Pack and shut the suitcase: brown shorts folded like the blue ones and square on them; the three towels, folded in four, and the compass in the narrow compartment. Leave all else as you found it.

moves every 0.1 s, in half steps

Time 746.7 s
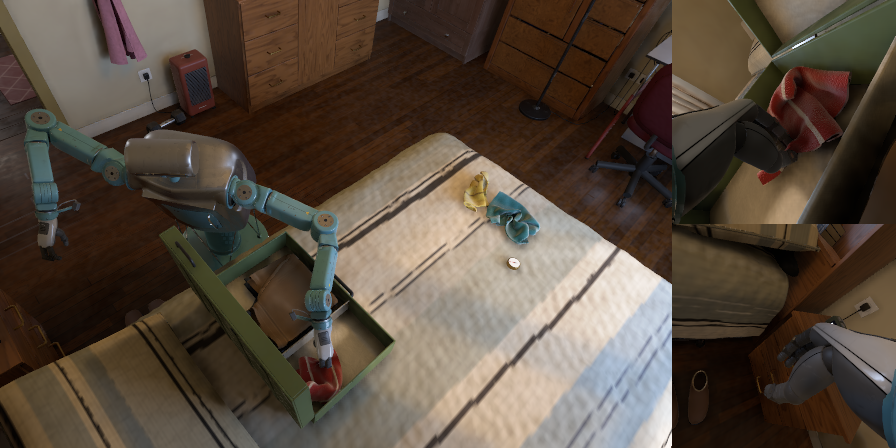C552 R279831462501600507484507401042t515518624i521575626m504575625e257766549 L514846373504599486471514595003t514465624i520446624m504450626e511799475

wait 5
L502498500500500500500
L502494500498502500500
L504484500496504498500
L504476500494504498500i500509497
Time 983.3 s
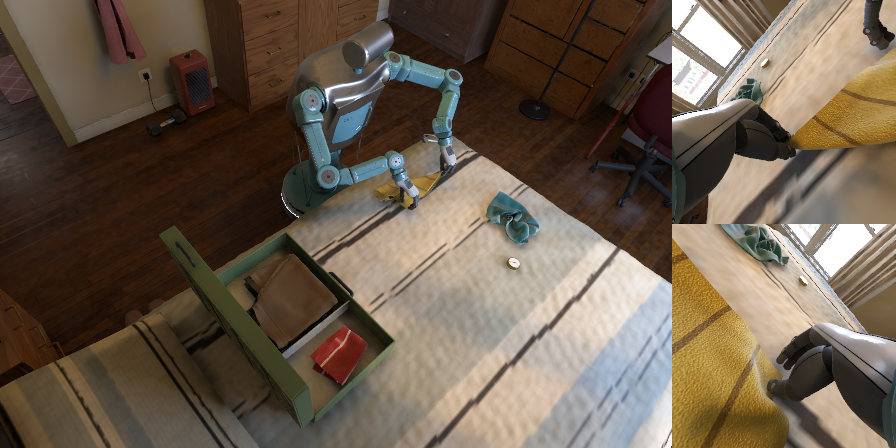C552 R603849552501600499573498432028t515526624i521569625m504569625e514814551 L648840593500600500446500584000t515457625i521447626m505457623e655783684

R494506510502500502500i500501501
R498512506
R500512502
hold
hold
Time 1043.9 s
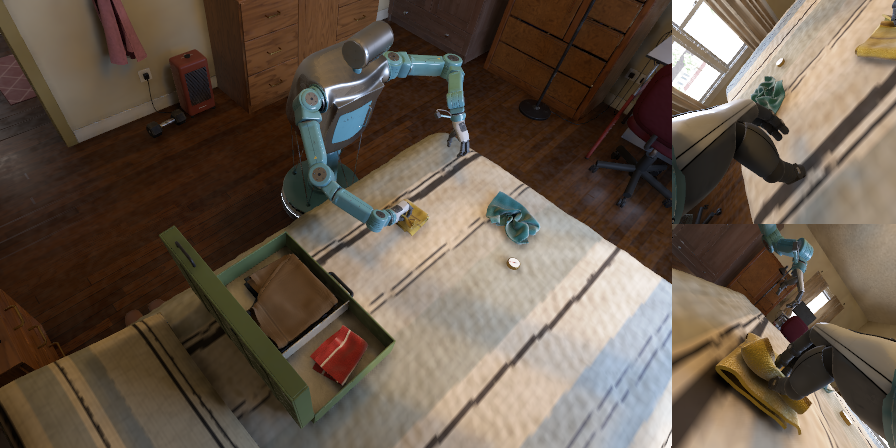C552 R598844530544585528564448557014t515528624i523557626m504557626e508803541 L658818607498600503446496584054t515488625i521419625m504419626e654772699

R496500498498500502500t500492500i498518499m501517499
R498500498498500502500t500496500i498507499m501507498
R498498498t500499500i500502500m500501499
Rm500499500
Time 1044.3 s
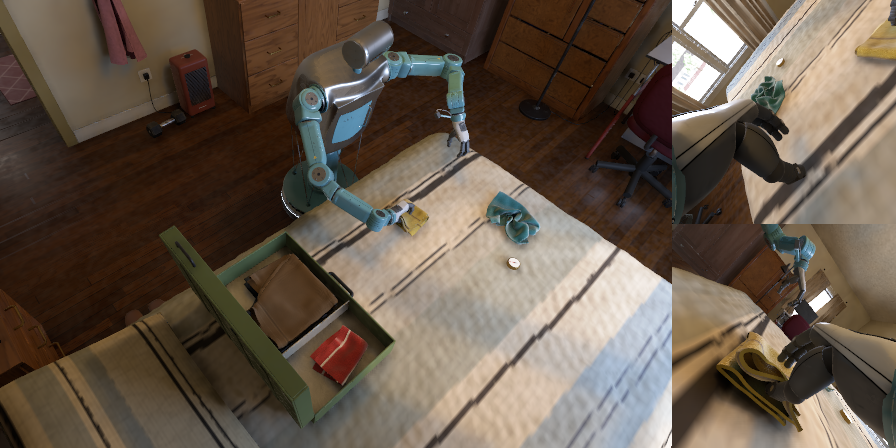C552 R597844529543586527564450558037t515521624i521573625m504573625e507803540 L658818607498600503446496584054t515488625i521419625m504419626e654772699

hold
hold
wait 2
R496500496496500504500
R491500490492502508500e487486487
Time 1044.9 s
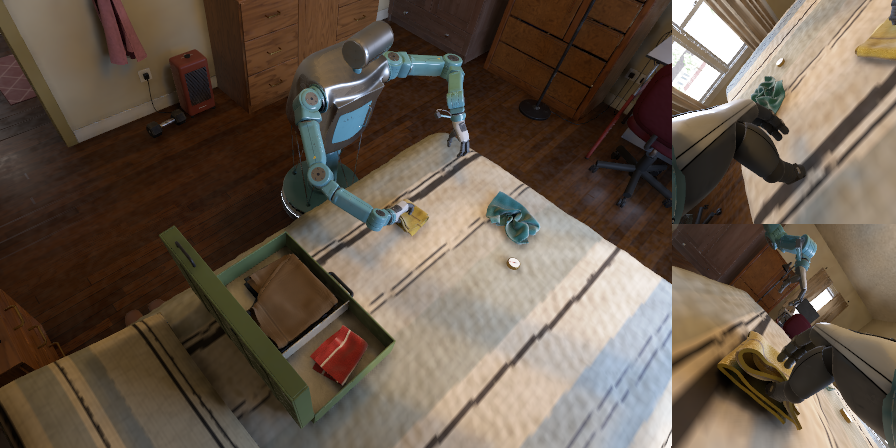C552 R597844529542587526565451558036t515521624i521572625m504572625e507802540 L658818607498600503446496584054t515488625i521419625m504419626e654772699

R483500485489502511500
R477500481487500513500
R477498479487500515500
R477498479487502515500
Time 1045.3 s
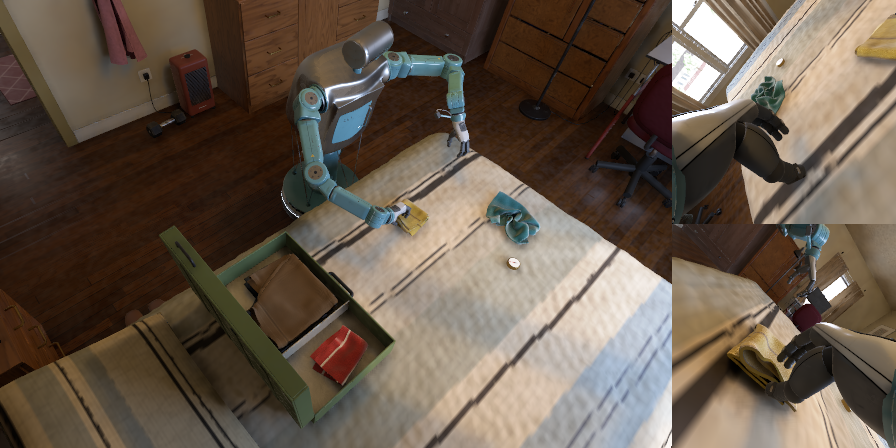C552 R591844524532593517570464562036t515521624i521572625m504572625e503799537 L658818607498600503446496584054t515488625i521419625m504419626e655772699

R477496481487504513500
R475496481489504511500
R475494481491506512500
R475492481491506512500
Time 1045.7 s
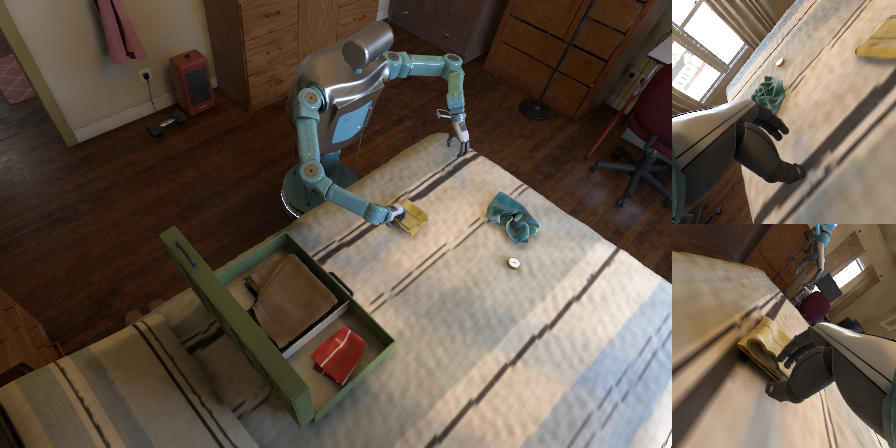C552 R586843520524597508575476561036t515521624i521572625m504572625e499795535 L658818607498600503446496584054t515488625i521419625m504419626e654772699

R477486485494510510500
R480480491496514508500
R480476493498518508500
R480474493500518506500
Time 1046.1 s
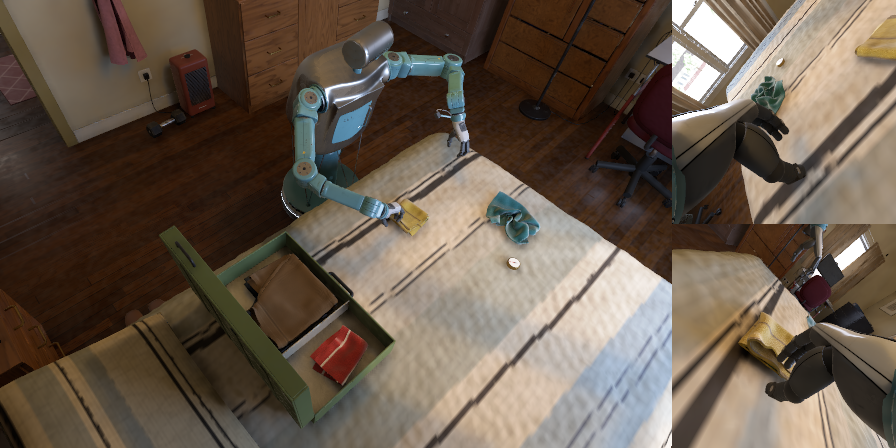C552 R581839518519598503583482554036t515521624i521572625m504572625e492792533 L658818607498600503446496584054t515488625i521419625m504419626e654772699

R482474493500518504500
R482474493500518506500
R480472493500520506500e468474492
R480472493500520506500
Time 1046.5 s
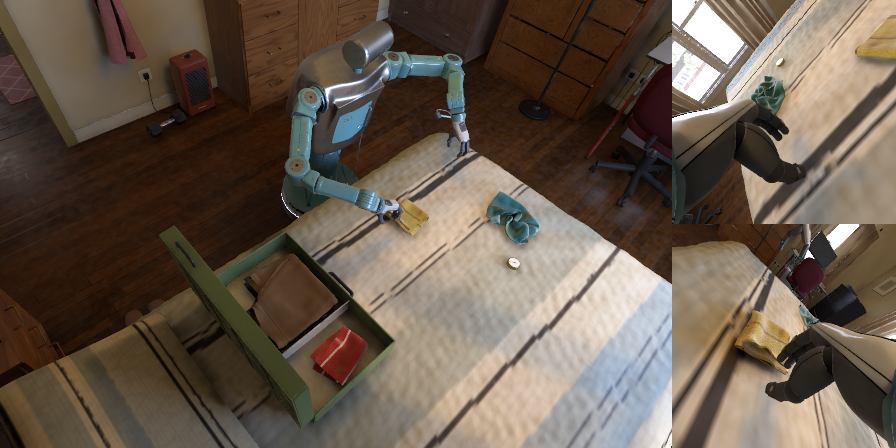C552 R577833516515599500590486541036t515521624i521572625m504572625e485788532 L658818607498600503446496584054t515488625i521419625m504419626e654772699

R480474493500518506500
R482476493498518504500
R484478495498516504500
R488482497500512504500
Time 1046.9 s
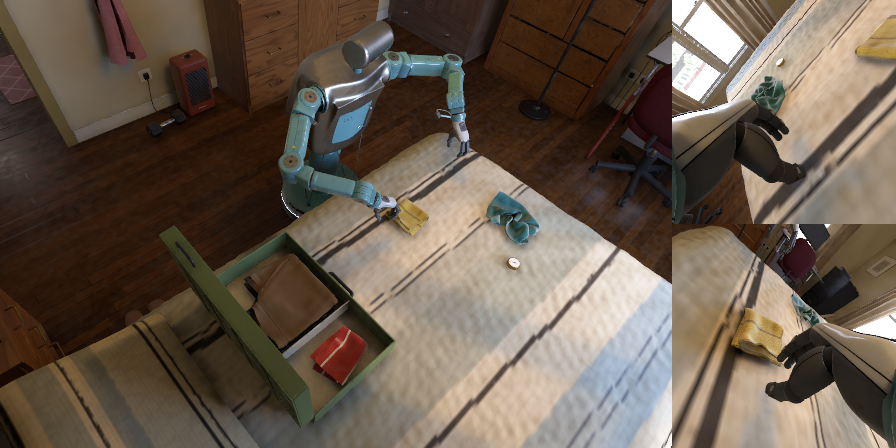C552 R574829515512599497594489531036t515521624i521572625m504572625e480784531 L658818607498600503446496584054t515488625i521419625m504419626e654772699

hold
hold
R500500498
hold
L498500498
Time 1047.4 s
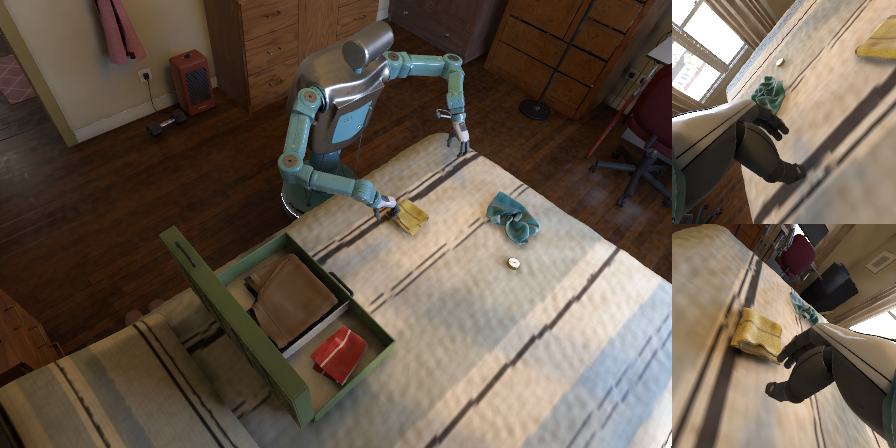C552 R573828514511599498595490529036t515521624i521572625m504572625e479783531 L658818607498600503446496584054t515488625i521419625m504419626e655772699

R498498500500502500500 L485502485498500498500
R494496498 L469502472
R490496498500504500500 L454504456496500498500
R488494497502506500500 L445506445494500496500
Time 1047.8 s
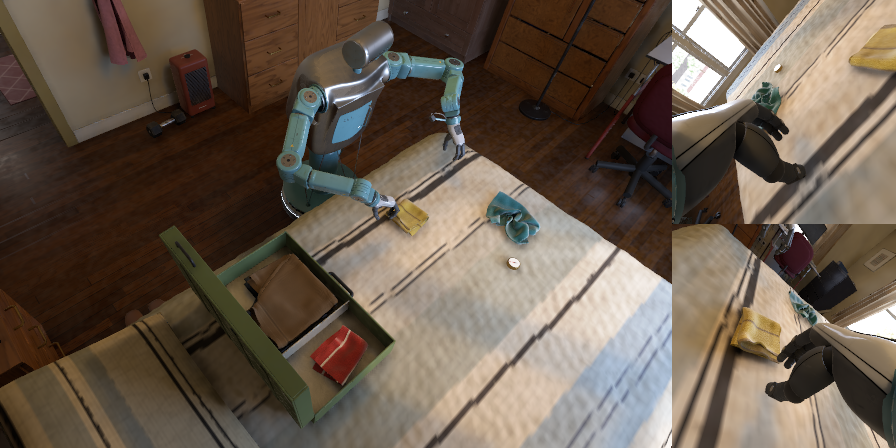C552 R571827514511599497596490526036t515521624i521572625m504572625e478783531 L650818600499600501446499584054t515488625i521419625m504419626e655773693

R488494497502508502500 L437506441494500496500
R486494495502508502500 L437506439494500496500
R486494495502506500500 L437506439494500498500e496510422
R488494495502506500500 L437506439494500498500
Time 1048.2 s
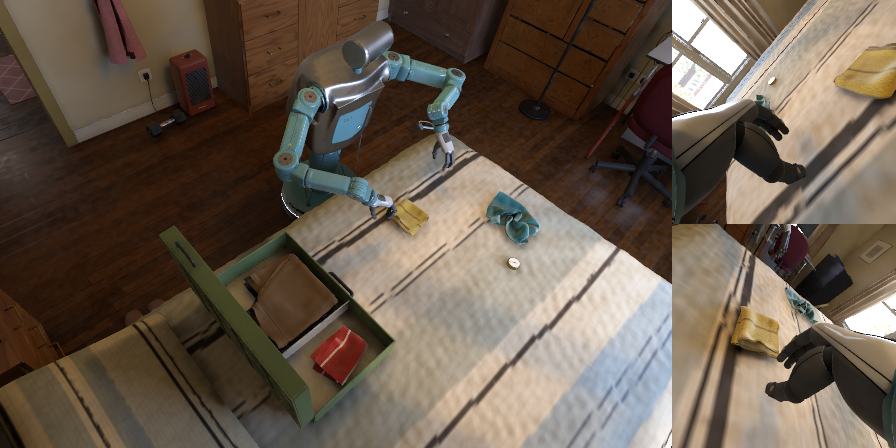C552 R569825513510599498597490521036t515521624i521572625m504572625e475782532 L637819587502600497446504584054t515488625i521419625m504419626e655777678

R488494497500506502500 L439506439494498496500
R486496497500506502500 L439512441496498496500
R486496497 L439514441494498496500
R486498497502504500500 L439516441494496496500e472514421
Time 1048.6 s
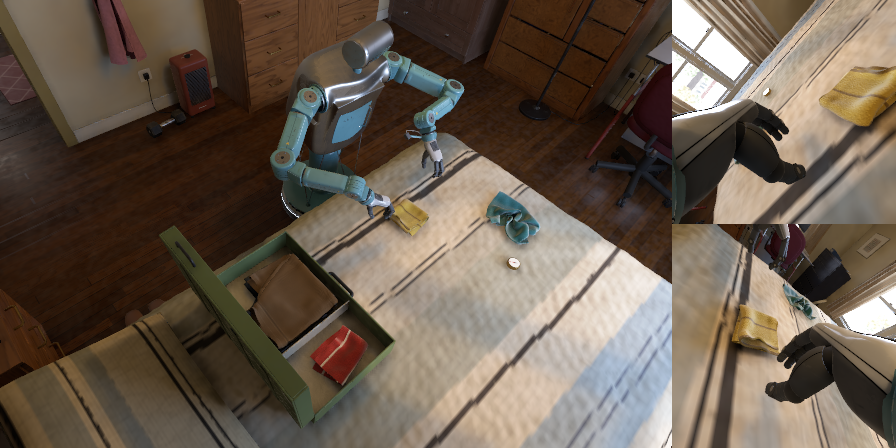C552 R566824513509600498598491518036t515521624i521572625m504572625e472781532 L624822574505600493444508583054t515488625i521419625m504419626e651781660

R486498497502504502500 L439518441494496496500e466512420
R484498497502504502500 L439516439494496496500e460514424
R486496497500504502500 L439518441494496498500e456518428
R486498497500504500500 L439518441494496498500e451516430
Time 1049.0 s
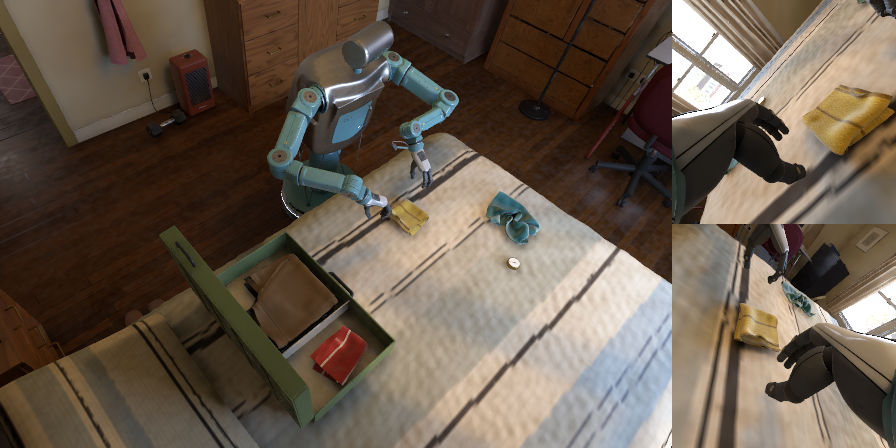C552 R563824512508600499599492515036t515521624i521572625m504572625e470780533 L613825563507599490442512581054t515488625i521419625m504419626e643783644

R486498497500504500500 L439518441494498496500e445516433
R484496497502504500500 L439520441494496496500e441514437
R482498499502508502500 L445534445494494496500
R480502499502510502500 L454546452494492496500
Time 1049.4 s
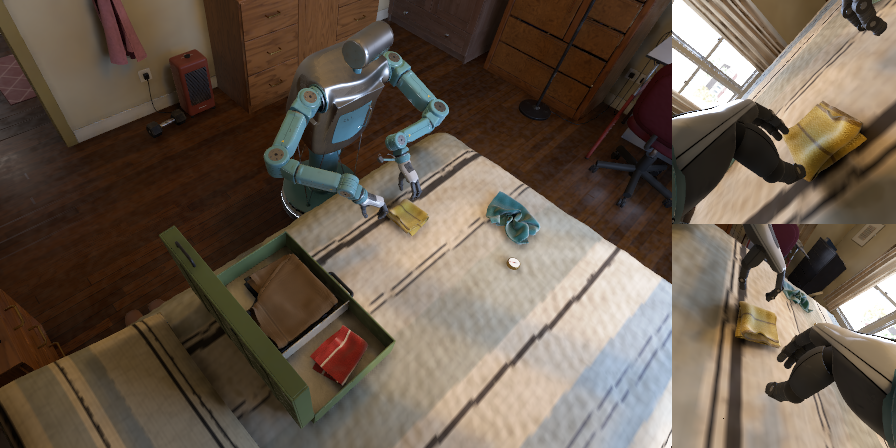C552 R559824512507600499599493510036t515521624i521572625m504572625e466779533 L599832549511599487439517578054t515488625i521419625m504419626e631787630

R482500501502510500500 L466546462494494498500
R486498501502508500500 L475536473496494498500
R492500500502504500500 L489520485
L496506494
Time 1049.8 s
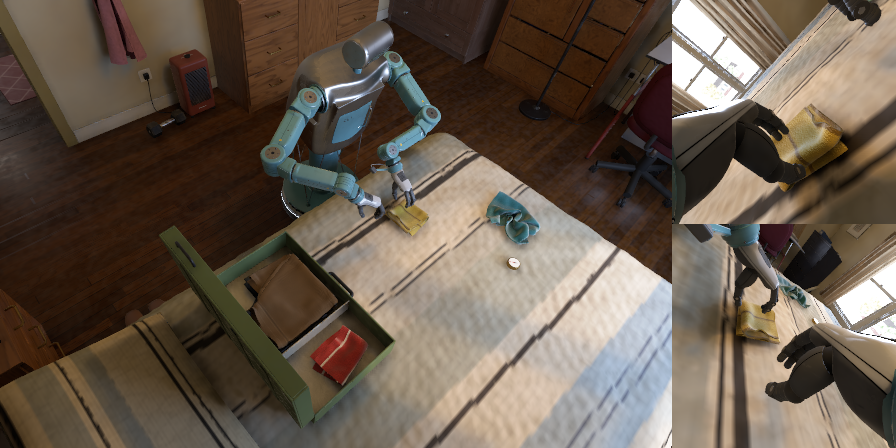C552 R557824512507600500600493505036t515521624i521572625m504572625e463778534 L595838544513598486437519575054t515488625i521419625m504419626e622791625

R500500500
hold
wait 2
L500506500
L500512500
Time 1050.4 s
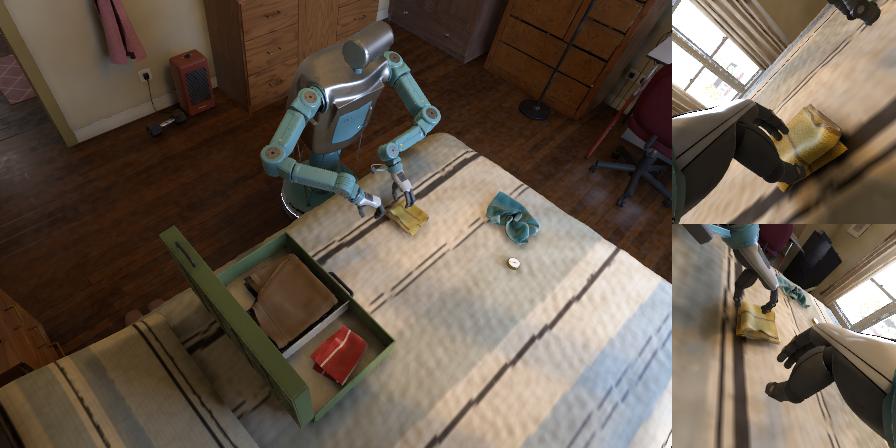C552 R557824512507600500600493505036t515521624i521572625m504572625e463778534 L595838544513598485437519575054t515488625i521419625m504419626e622792625

L500516500
L500518500
L500520500
L500522500
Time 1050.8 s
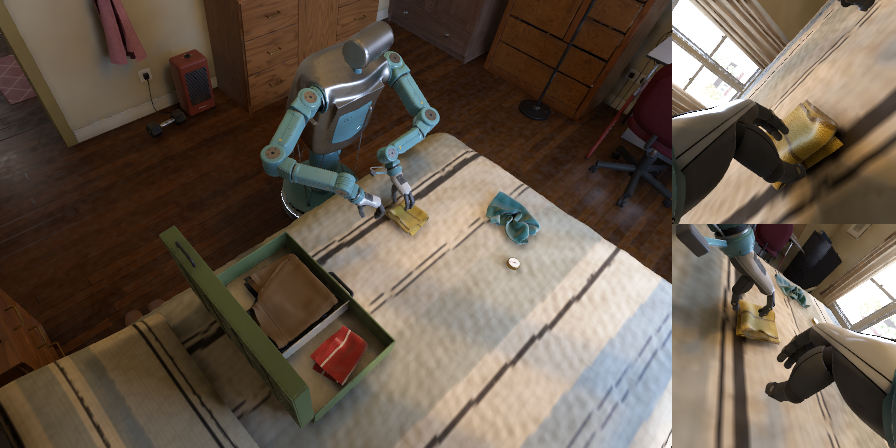C552 R557824512507600500600493505036t515521624i521572625m504572625e463778534 L595843544513598485437519575054t515488625i521419625m504419626e621794625

L500522502e500504502
L500522502
L502520500
L500520500500502502500
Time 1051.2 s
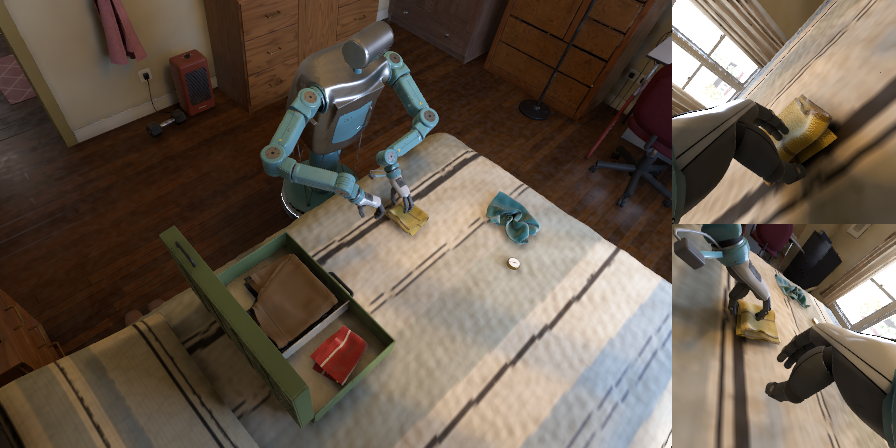C552 R557824512507600500600493505036t515521624i521572625m504572625e463778534 L595847544513598485437519575054t515488625i521419625m504419626e621795626

L500516500
L502512500
L500508500
Lm500499500
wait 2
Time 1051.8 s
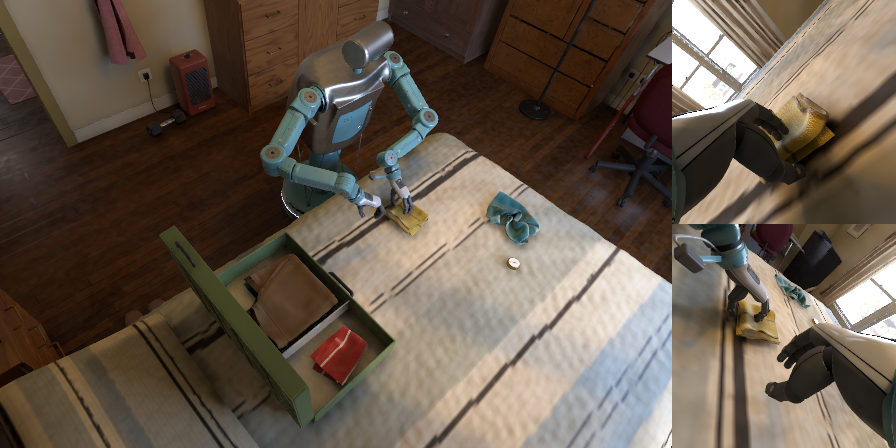C552 R557824512507600500600493505036t515521624i521572625m504572625e463778534 L595849544512598485437519576054t515488624i521419625m504419625e621796626

L502506500498500498500t500495500i500505500m500505500
L502506498496500498500
L502508498496500498500i500505500m500505500
L502508500496500496500t500495500i500505500m500505500
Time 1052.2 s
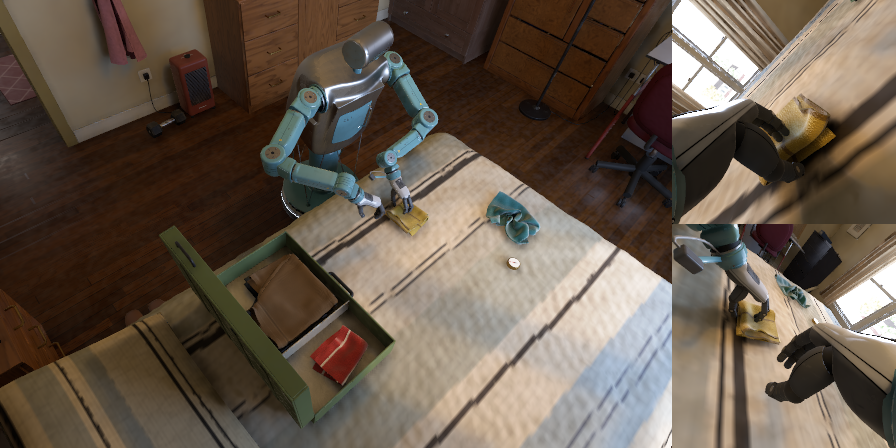C552 R557824512507600500600493505036t515521624i521572625m504572625e463778534 L595849544513598483438521575048t515485624i521422625m504422625e621797627

L500508500496500494500i500505500m500505500
L500508500494500494500i500505500m500505500
L502508500492500494500t500495500i500505500m500505500
L502510500492500494500i500505500m500505500
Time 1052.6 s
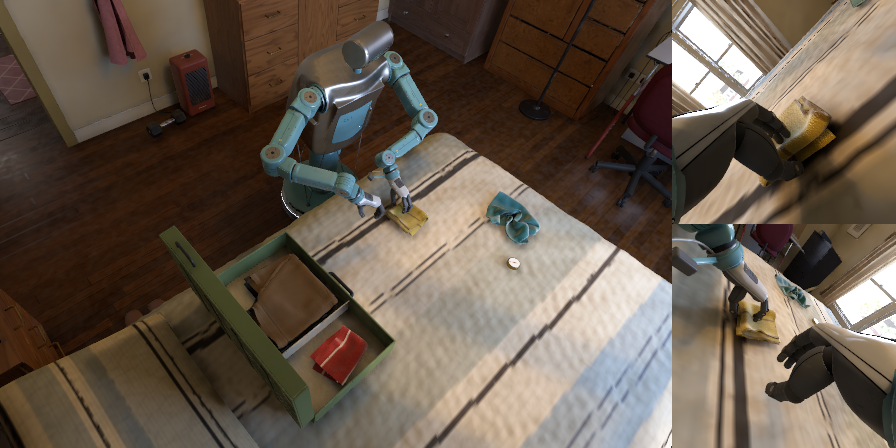C552 R557824512507600500600493505036t515521624i521572625m504572625e463778534 L595848544517596479439527574040t514482624i521428625m504427626e620797627

L504510498492498492500t501495500i500505500m500506500
L504510500491498490500t501496500i500505500m500506500
L504512500489500489500t501496500i500505500m500506499
L502512500489500489500t500496500i500505500m500506499
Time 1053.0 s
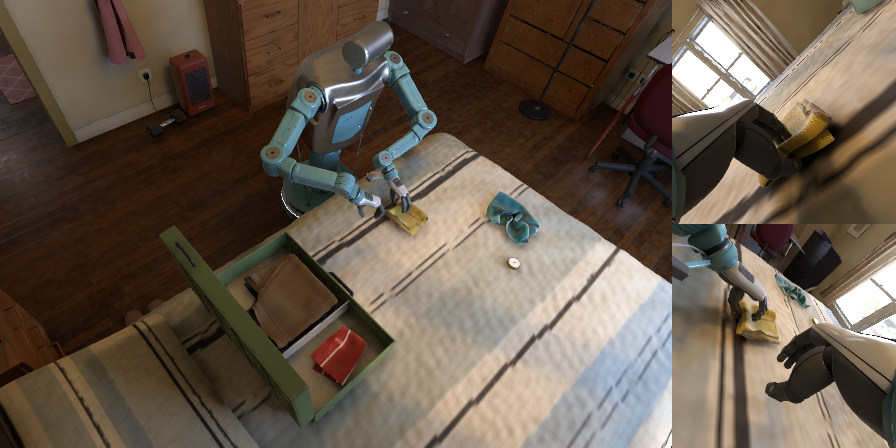C552 R557823512507600500600493505036t515521624i521572625m504572625e463778534 L596848543522594472440535572029t515477624i521433626m504433626e620799627

L502512500489500489500t500497500i500506500m500506499e494504500
L502512500489500489500t500497501i500506500m500505500
L502510500490500492500t500498501i500506500m500505500
L502510502492500494500t500498501i500507500m500505500
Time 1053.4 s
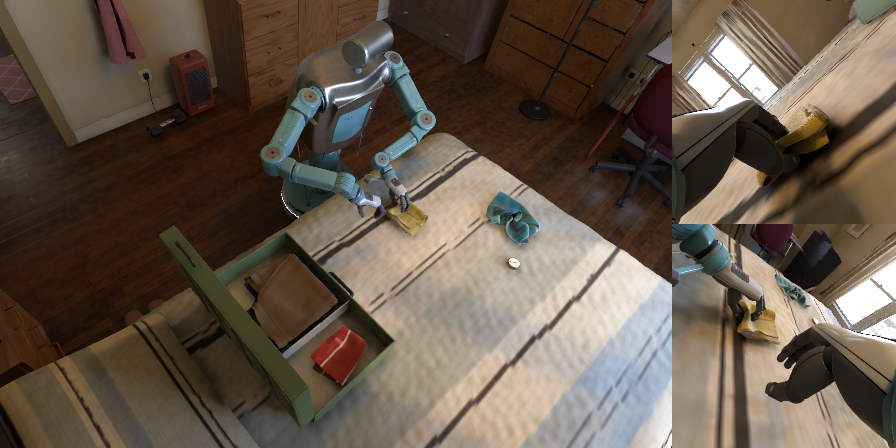C552 R557824512507600500600493505036t515521624i521572625m504572625e463778534 L596849543528589465443545569017t516470624i521439626m504438626e619799627

Lt499497500i500507499m500506499
Lt499496500i500508499m500507499
L502510500500498498500t499496500i500508499m500507499
Lt499498500i500505499m500507499
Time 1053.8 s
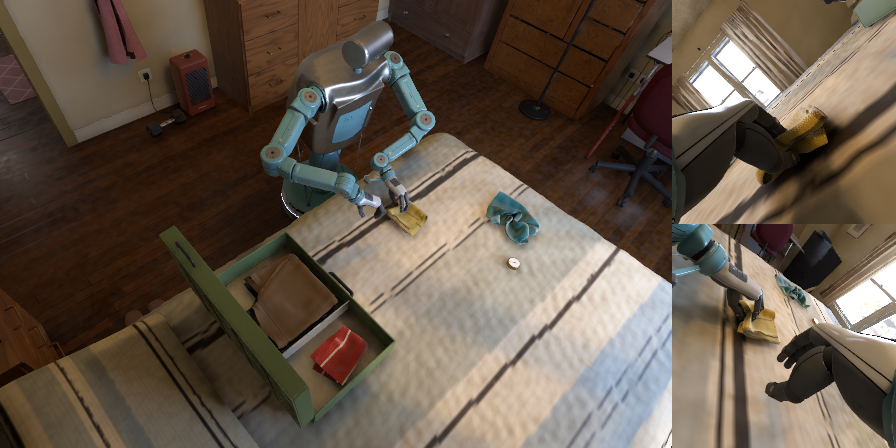C552 R557824512507600500600493505036t515521624i521572625m504572625e463778534 L596849543529588463444547568011t516468624i521443627m504441626e619800627

Lt500497499i500506498m500503498
L502510502502500500500t500489497i499511496m501506497
Lt501482494i499515494m501508496
Lt501480494i498516494m501509497
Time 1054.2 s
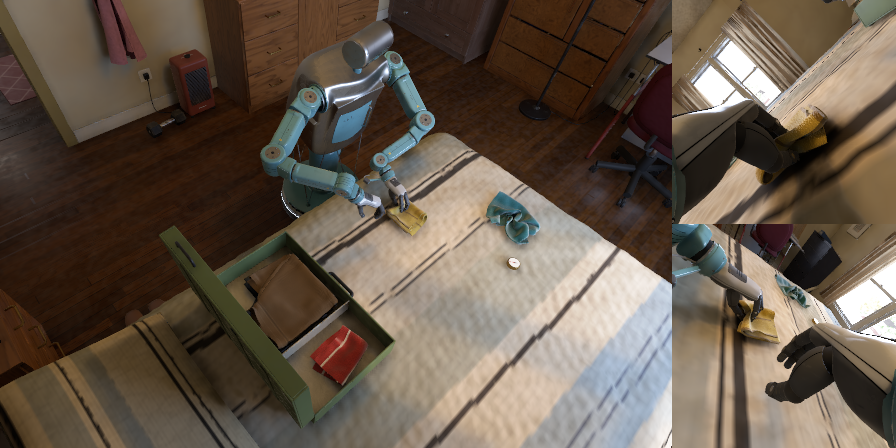C552 R557824512507600500600493505036t515521624i521572625m504572625e463778534 L596849543530588463444548568007t516466624i522445626m504443626e619800627

L502508500
Lm500508496
Li499516494m500508496
L502506502
L504496500
L504482500504500502500t502481493
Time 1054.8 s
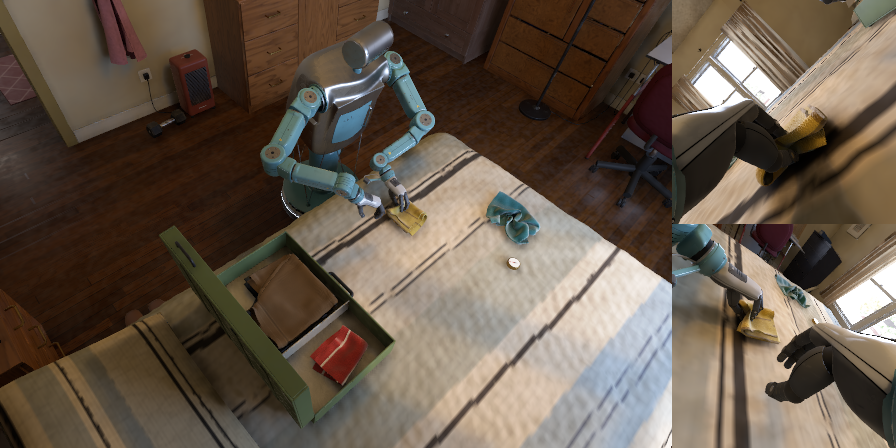C552 R557824512507600500600493505036t515521624i521572625m504572625e463778534 L596848543530588463444548568006t515466624i520445626m504445626e619800627

L504474498i500516494
L504468498502498502500
L504468498
L502470498502500500500t501480493m500507497e508480492
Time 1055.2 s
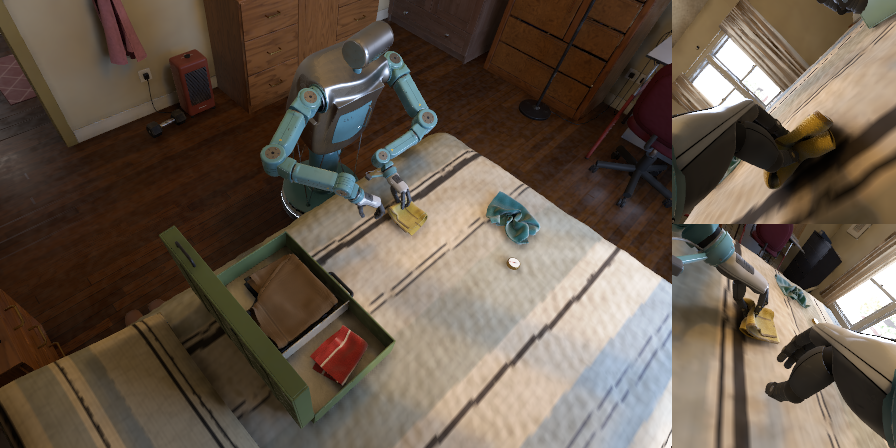C552 R557824512507600500600493505036t515521624i521572625m504572625e463778534 L597842543529589465443546568005t517466624i523446626m504446625e621797627

L502482498
L500492498
hold
Lm501506497
